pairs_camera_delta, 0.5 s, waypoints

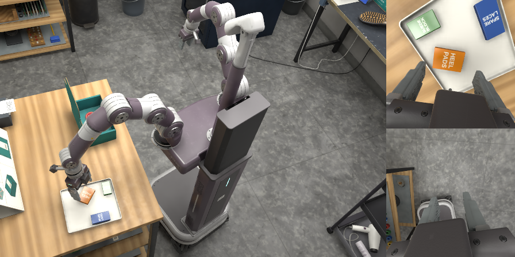R -44 -452 2123, -23 45 86, 78 -44 44, 44. L -457 247 1631, 0 62 78, -32 74 -59, 87. Base. Camera 2400, 13 -57 -81

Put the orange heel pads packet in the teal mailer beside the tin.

R: position x=+0 y=+0 z=+0 rotation rx=+0.1 ry=+0.0 rz=+0.0 | L: position x=+2 y=+32 z=+43 rotation rx=+0.2 ry=-0.2 rz=-0.5 grip=-3 | base forward=+0 left=+0 turn_left=+0.0
